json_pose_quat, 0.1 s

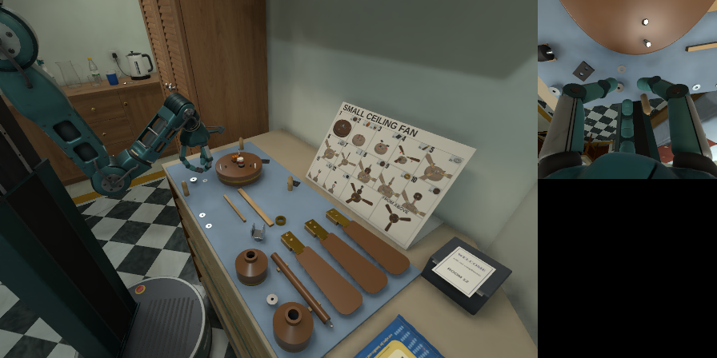R 334 219 86, -2 -3 -100, -17 -98 3, 34, tips 0 -25 152, 22 13 152, -22 13 152. Base. Camera 536 -562 566, 4 81 -58, 100 -7 -2
{"arm": {"position": [0.334, 0.219, 0.086], "rotation": [0.014, 0.996, -0.088, -0.010], "gripper": 0.034, "thumb": [0.000, -0.025, 0.152], "index": [0.022, 0.013, 0.152], "middle": [-0.022, 0.013, 0.152]}, "base": [0.000, 0.000, 0.000]}

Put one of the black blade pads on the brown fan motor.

{"arm": {"position": [0.305, 0.222, 0.062], "rotation": [0.006, 1.000, -0.027, -0.006]}}
